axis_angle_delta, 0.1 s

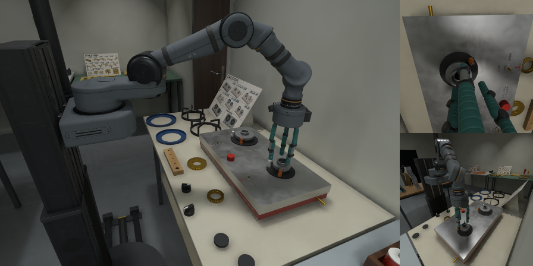R 646 -196 146, 1 0 -100, -76 -65 -1, 53. Base. Camera 109 -728 588, 33 83 -45, 93 -37 1

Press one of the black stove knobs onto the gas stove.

position: -4.7 0.0 0.5; rotation: -0.99 -0.16 -0.05 0.3
base: 0.0 0.0 0.0
